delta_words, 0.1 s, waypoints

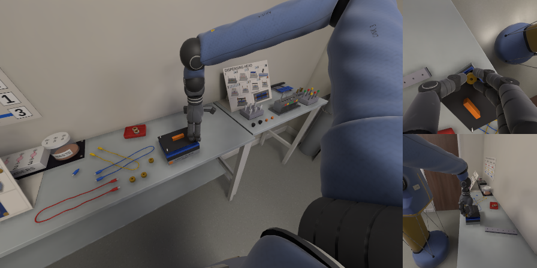R -24 472 525, 1 100 -1, -16 -1 -99, 12, tips 0 -18 177, 15 15 178, -15 19 178. Base. Camera 591, 0 66 75, 100 0 0

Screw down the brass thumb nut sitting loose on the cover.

R right 0 ccw 1 close 12t500504499i500497499m500495499 B500500500
